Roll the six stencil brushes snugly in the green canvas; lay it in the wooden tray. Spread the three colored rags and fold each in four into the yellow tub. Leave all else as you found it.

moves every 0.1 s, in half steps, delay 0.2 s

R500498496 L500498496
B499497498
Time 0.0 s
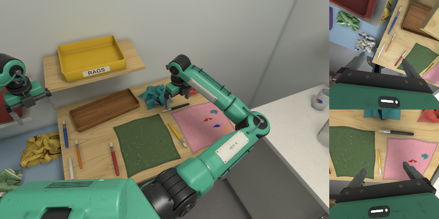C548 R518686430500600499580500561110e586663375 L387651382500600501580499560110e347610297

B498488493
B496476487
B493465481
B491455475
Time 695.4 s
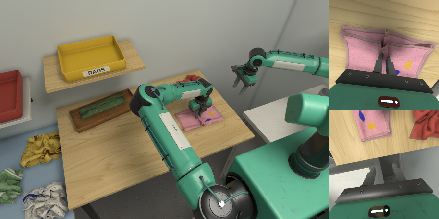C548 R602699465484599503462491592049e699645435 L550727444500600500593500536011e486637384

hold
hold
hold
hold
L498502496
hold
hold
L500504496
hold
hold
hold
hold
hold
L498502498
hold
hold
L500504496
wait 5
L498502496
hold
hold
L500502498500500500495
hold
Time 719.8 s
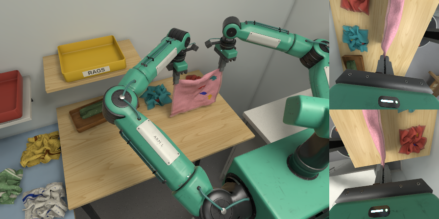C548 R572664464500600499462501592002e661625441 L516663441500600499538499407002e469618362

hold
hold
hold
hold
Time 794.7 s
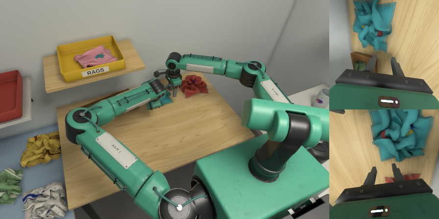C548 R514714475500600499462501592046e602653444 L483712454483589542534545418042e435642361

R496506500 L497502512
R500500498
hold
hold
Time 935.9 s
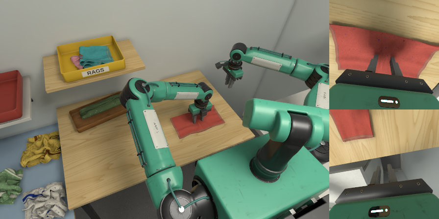C548 R592701477500600500462500592020e675650434 L549727436500600500592500538035e477634390

hold
L498504496500500500497
hold
L498504498498500502497
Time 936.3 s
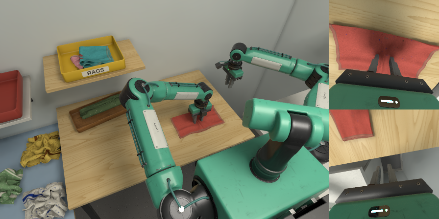C548 R592701477500600500462500592020e675650434 L549727436500600500592500539031e477634389

hold
L500504496500500500497
L498504496
L498504496500500500497
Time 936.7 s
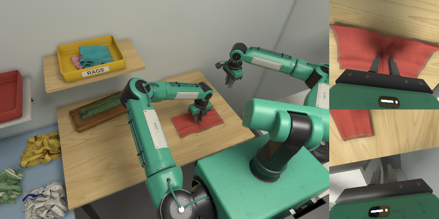C548 R592701477500600500462500592020e675650434 L549727436500600499592501539026e478634390

hold
L498504496500500500497
hold
L498504498500500500497
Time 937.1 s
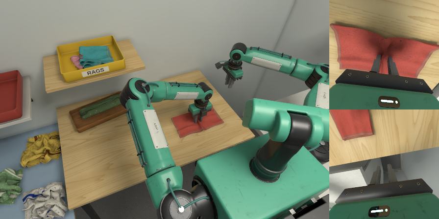C548 R592701477500600500462500592020e675650434 L549727436500600500592500539021e477634390

hold
L498504496500502500497
hold
L498504498500500500497
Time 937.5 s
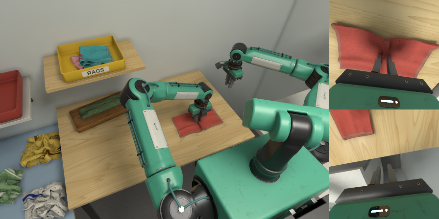C548 R592701477500600500462500592020e675650434 L549727436500600500592500539017e477634390

hold
L498504496498500502497
hold
L500504498500500500497
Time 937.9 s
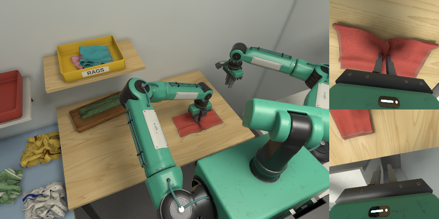C548 R592701477500600500462500592020e675650434 L549727436500600500592500539012e477634390

hold
L498502496500500500497
hold
L498504498
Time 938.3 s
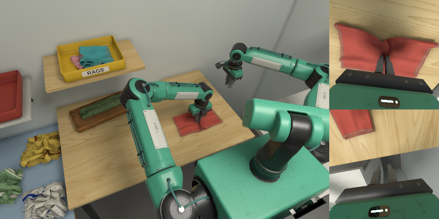C548 R592701477500600500462500592020e675650434 L549727436500600499592500539005e477634390

hold
hold
L500504498500500500507
hold
hold
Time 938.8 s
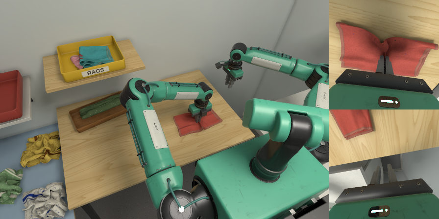C548 R592701477500600500462500592020e675650434 L549727436500600499592500539002e477634390

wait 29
L498502498500500500490
hold
hold
hold
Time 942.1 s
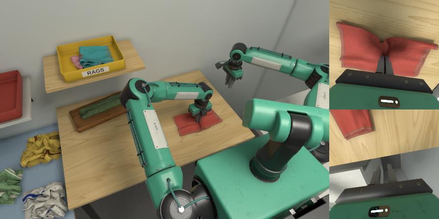C548 R592701477500600500462500592020e675650434 L549727436500600499592501539002e477634390

hold
L500498496
L500496498
L498494498
L498490498
L500486496
L500484496
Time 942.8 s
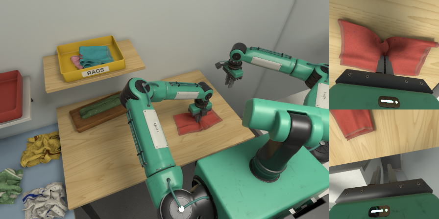C548 R592702478500600500462500592020e675650434 L549727436500600499592501539002e477634390

L498482498
L498478498
L498476498
L500474498
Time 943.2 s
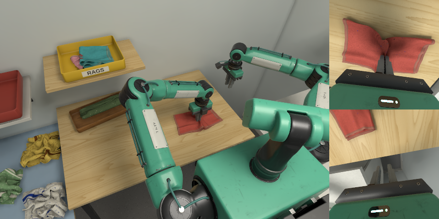C548 R592701477500600500462500592020e675650434 L549724436500600499592501539002e477632389

L500474498
L498476496
L498476496
L500476498e502488496
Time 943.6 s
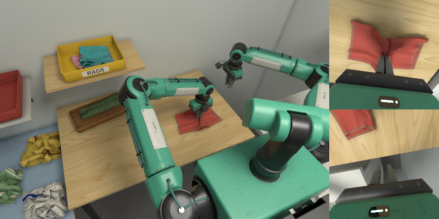C548 R592701477500600500462500592020e675650434 L549719436500600499592501539002e476630388

L500478498
L500480498
L500484498
hold
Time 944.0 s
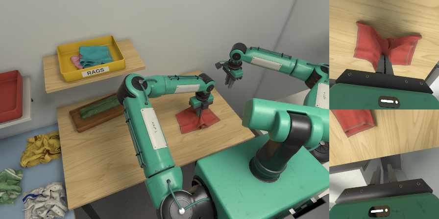C548 R592702477500600500462500592020e675650434 L548714436500600499592501539002e476627387

L498496496
hold
hold
hold
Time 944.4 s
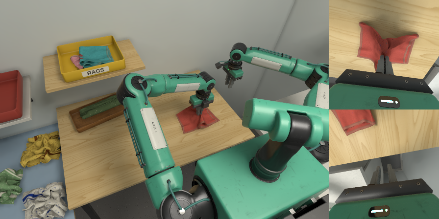C548 R592701478500600500462500592020e675650434 L548712436500600499592501539002e476626386

L500494498
L500488498
L500484498
L498480496
L498478496
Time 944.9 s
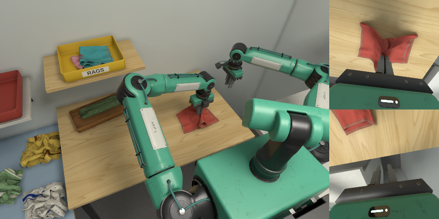C548 R592701478500600500462500592020e675650434 L549711436500600499592501539002e476626386

L498478498
L498478498
L500478498
L500480498
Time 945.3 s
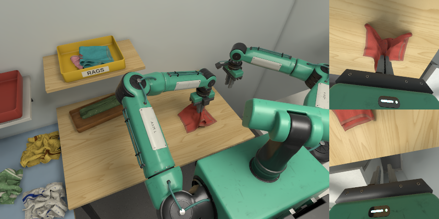C548 R592701477500600500462500592020e675650434 L548707436500600499592501539002e475624385

L498484496
Le502494498
hold
L500498498
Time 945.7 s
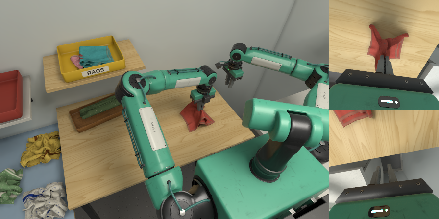C548 R592701478500600500462500592020e675650434 L548703436500600499592501539002e475623385

hold
hold
hold
hold
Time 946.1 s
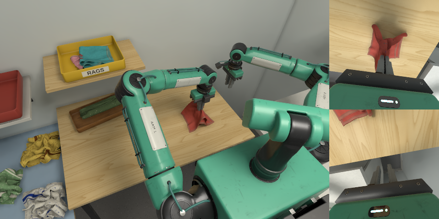C548 R592701478500600500462500592020e675650434 L548703436500600499592501539002e475622384

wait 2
R500496496e494490502 L498496498
R500490496e496486502 L498490498e500496502
R498480498e496482502 L500480496e500486502
R500472498e494476502 L500472496e500478502
R500464496e496468502 L498466496e500470502
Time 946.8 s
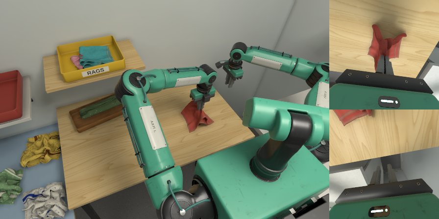C548 R592700477500600500462500592020e675648434 L548702436500600499592501539002e475621384

R500458496e496464502 L498458496e500466502
R498450498e494460502 L500450498e500460502
R498444498e494456502 L500444498e500458500
R498448496e494456502 L500450498e500460500
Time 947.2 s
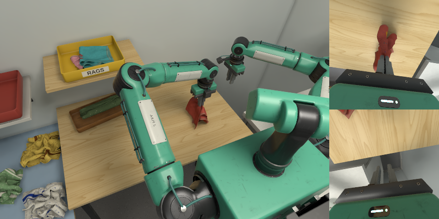C548 R593692477500600500462500592020e675641434 L548694436500600499592501539002e475614384

R500456496e496462502 L498458496e500464502
R500460498e496462502 L500458496e500464502
R500460498e496462502 L500460498e500464502
R498458496e494462502 L500460498e502464502
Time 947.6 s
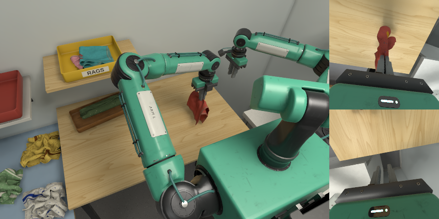C548 R592682477500600500462500592020e675632434 L548683436500600499592501539002e475604384

R498460496e494462502 L498460496e500466502
R498460496e494464502 L498460496e500466502
R500460496e496464502 L498460496e500466502
R500460498e496462502 L500460498e500466504
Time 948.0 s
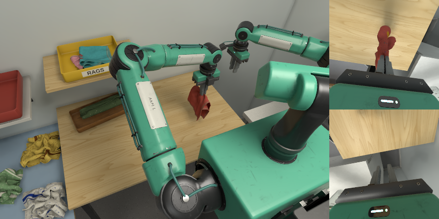C548 R592674478500600500462500592020e675623434 L548675436500600499592501539002e475596384

R500456498e494460502 L500458498e500464504
R498454496e494458502 L500454496e500460502
R498456496e494458502 L498456496e500460502
R498454496e494458502 L498456496e500460502
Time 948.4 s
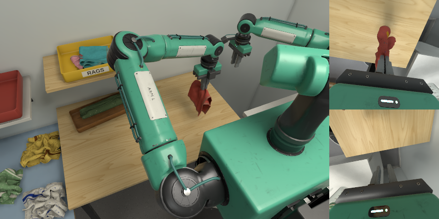C548 R593665478500600500462500592020e675615434 L549666436500600499592501539002e475587384

R500452496e494458502 L498454498e502460502
R500456496e496460502 L500458498e502464502
R500458498e494462502 L500458496e500466502
R498460498e494462504 L500458496e500466502
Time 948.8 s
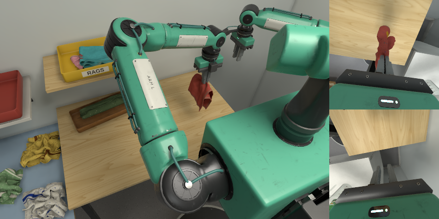C548 R592655477500600500462500592020e675605434 L548657436500600499592501539002e475577384

R498458496e494462504 L498458496e500464502
R498458496e496462502 L498460496e500464502
R500456496e496460502 L498458496e500464502
R500460496e496462502 L498458496e500464502
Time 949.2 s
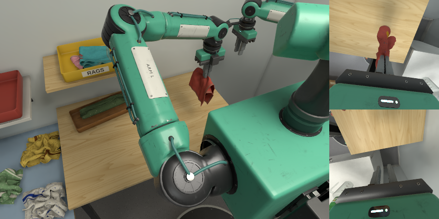C548 R592647478500600500462500592020e675597434 L548648436500600499592501539002e475569384

R500458496e494462502 L500458498e502464502
R498460496e494464504 L500460498e502468504
R498458496e494462504 L498458496e500466504
R498460496e494460504 L498460496e500462504
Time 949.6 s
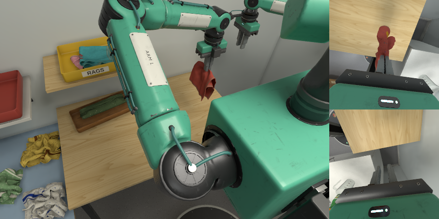C548 R593638478500600500462500592020e675588434 L549639436500600499592501539002e475560384

R498464496e496458502 L498466496e502462504
R500472496e496470502 L500474496e502474504
R500480498e494482502 L500482496e502488504
Le500498502
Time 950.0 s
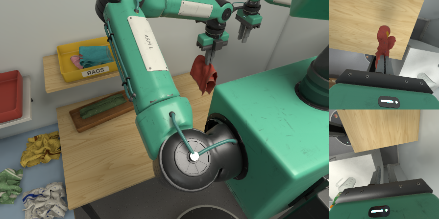C548 R592631477500600500462500592020e675579434 L548632436500600499592501539002e475551384

hold
R498496496
hold
hold
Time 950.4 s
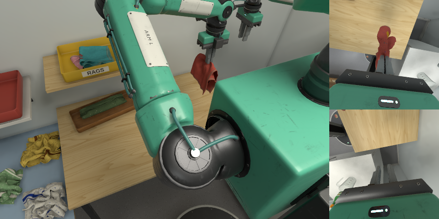C548 R593629478500600500462500592020e675577434 L549631436500600499592501539002e475549384

hold
hold
hold
hold
